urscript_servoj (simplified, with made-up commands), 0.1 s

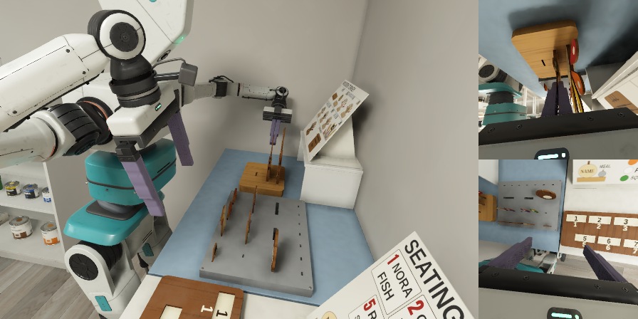R joints 134 83 -93 125 -57 101 -129, 314 -294 280, 17 25 -95, 3 -97 -25, 128. L joints 87 78 -90 62 -42 98 -101, 423 450 137, 3 -74 -67, 100 5 -1, 3. Torso joints 381. Base. Camera 529 -724 531, -19 90 -39, 97 24 7
right: servoj([2.3428, 1.4457, -1.6200, 2.1809, -0.9992, 1.7714, -2.2573])
right: rq_move(0)
left: servoj([1.5184, 1.3627, -1.5773, 1.0874, -0.7393, 1.7105, -1.7597])
left: rq_move(249)
set_torso([0.381])
set_base([0.000, 0.000, 0.0000])

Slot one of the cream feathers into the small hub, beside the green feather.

left: servoj([1.5101, 1.3759, -1.5778, 1.0999, -0.7310, 1.6948, -1.7656])
left: rq_move(255)
set_base([0.000, 0.000, -0.0003])
